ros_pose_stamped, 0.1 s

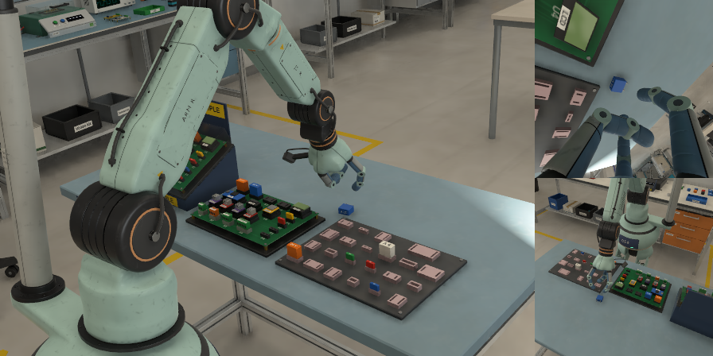R 579 77 66, 40 7 -91, 91 2 41, 43, tips 0 28 101, 26 15 146, -27 15 147. Base. Camera -464 -789 740, 62 66 -43, 69 -71 -9
pose: {position: {x: 0.5790, y: 0.0767, z: 0.0657}, orientation: {x: 0.680, y: 0.703, z: 0.168, w: 0.125}}
gripper: {position: 0.0433}
thumb: {thumb_x: 0.0000, thumb_y: 0.0282, thumb_z: 0.1014}
index: {index_x: 0.0260, index_y: 0.0151, index_z: 0.1464}
middle: {middle_x: -0.0268, middle_y: 0.0152, middle_z: 0.1467}
base: {forward: 0.0000, left: 0.0000, turn_left: 0.000}

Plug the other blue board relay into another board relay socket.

pose: {position: {x: 0.5808, y: 0.0772, z: 0.0436}, orientation: {x: 0.637, y: 0.730, z: 0.190, w: 0.160}}
gripper: {position: 0.0430}
thumb: {thumb_x: 0.0000, thumb_y: 0.0281, thumb_z: 0.1022}
index: {index_x: 0.0258, index_y: 0.0150, index_z: 0.1464}
middle: {middle_x: -0.0266, middle_y: 0.0151, middle_z: 0.1466}
base: {forward: -0.0001, left: -0.0001, turn_left: 0.000}
